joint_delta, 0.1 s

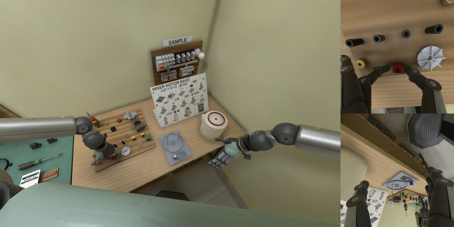R joints 92 70 -124 125 -37 -4 -29, 400 -206 947, 11 46 -88, -97 25 1, 126, tips 0 -75 145, 23 74 147, 0 74 147, -23 74 146. L joints 82 73 -123 119 -55 -22 -121, 332 379 859, 0 3 -100, 32 -95 -2, 31, tips 0 25 145, 23 -101 131, 0 -24 146, -23 -100 132. Torso joints 850. Base. Head 7 51. Camera 129 9 1571, 62 7 -78, 11 -99 0

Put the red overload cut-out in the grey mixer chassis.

Rt500500500i500500500m500501500r500499500 L500500500500500500500491t500495500i500498498m500504500r500497497 B500500500
